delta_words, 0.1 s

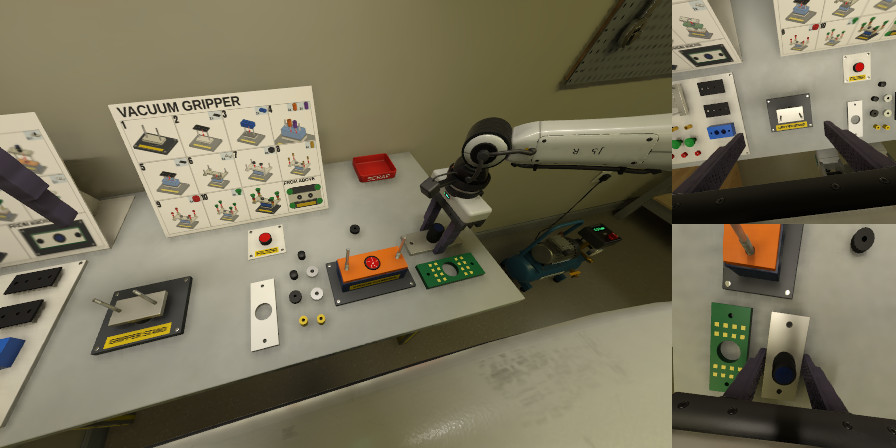R 238 453 321, 0 100 0, -24 0 97, 56. L -402 204 164, 0 100 0, 97 0 24, 128. Base. Head -14 51. Camera 1287, 0 78 63, 100 0 0

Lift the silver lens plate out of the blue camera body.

R down 1 tipaway 0 open 14 L right 0 E500499
